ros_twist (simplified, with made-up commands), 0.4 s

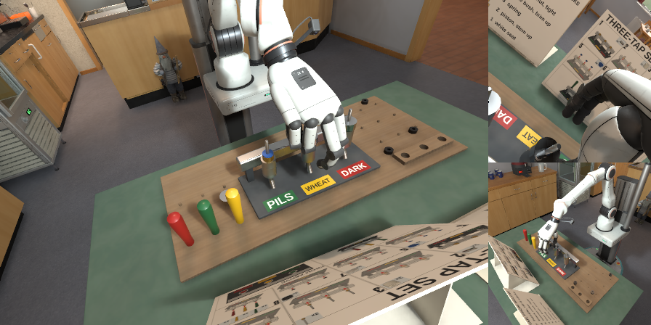R 686 -21 151, 0 0 -100, 99 12 0, 67, tips 15 24 176, 34 112 178, 9 112 178, -14 57 94, -30 56 84. Base. Camera 1019 -261 518, -69 16 -70, 36 92 -14

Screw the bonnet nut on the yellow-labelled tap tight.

twist: {linear: {x: -0.080, y: 0.037, z: 0.007}, angular: {x: 0.00, y: 0.00, z: 0.00}}
gripper: {position: 0.065}
thumb: {thumb_x: 0.006, thumb_y: 0.003, thumb_z: 0.002}
index: {index_x: 0.000, index_y: -0.012, index_z: 0.002}
middle: {middle_x: 0.000, middle_y: -0.026, middle_z: 0.000}
ring: {ring_x: 0.000, ring_y: 0.000, ring_z: 0.000}
little: {little_x: 0.000, little_y: 0.000, little_z: 0.000}
cmd_vel: {linear: {x: 0.000, y: 0.000}, angular: {z: 0.000}}
